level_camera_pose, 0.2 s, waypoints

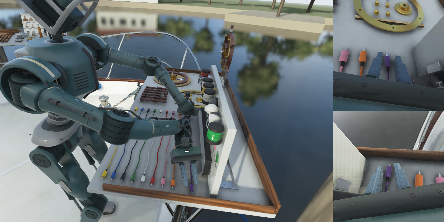R 121 581 466, 18 59 -79, -97 -1 -23, 27. L 167 583 949, 23 59 77, 96 1 -29, 27. Base. Camera 1494, 3 52 85, 100 -6 0
R530645366518559421403499477027 L542646487523559577596501471027 B500500500

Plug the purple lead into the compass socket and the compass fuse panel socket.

R531649366518559421403499477027 L542649487523559577596501471027
